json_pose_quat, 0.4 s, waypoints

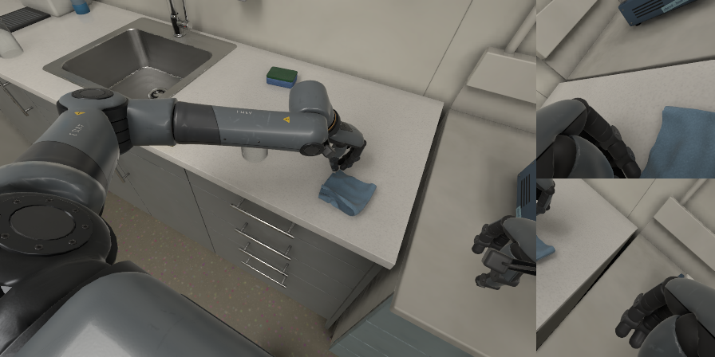R 421 -171 139, 0 0 -100, 100 4 0, 36, tips 17 20 123, 26 73 125, 6 73 124, -13 41 67. L 597 107 37, 1 0 -100, -76 65 -1, 2, tips 17 -31 124, 24 -48 121, 6 -51 121, -13 -40 67. Camera 116 38 556, 53 31 -79, 50 -87 0
{"right": {"position": [0.421, -0.171, 0.139], "rotation": [0.001, 0.694, 0.720, -0.002], "gripper": 0.036, "thumb": [0.017, 0.020, 0.123], "index": [0.026, 0.073, 0.125], "middle": [0.006, 0.073, 0.124], "ring": [-0.013, 0.041, 0.067]}, "left": {"position": [0.597, 0.107, 0.037], "rotation": [0.004, -0.419, 0.908, -0.002], "gripper": 0.002, "thumb": [0.017, -0.031, 0.124], "index": [0.024, -0.048, 0.121], "middle": [0.006, -0.051, 0.121], "ring": [-0.013, -0.040, 0.067]}}

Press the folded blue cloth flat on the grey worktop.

{"right": {"position": [0.421, -0.170, 0.139], "gripper": 0.037, "thumb": [0.017, 0.020, 0.124], "index": [0.026, 0.073, 0.124]}, "left": {"position": [0.605, 0.114, 0.057], "rotation": [0.005, -0.387, 0.922, -0.019], "gripper": 0.044, "thumb": [0.017, -0.013, 0.124], "index": [0.027, -0.077, 0.125], "middle": [0.006, -0.078, 0.125]}}
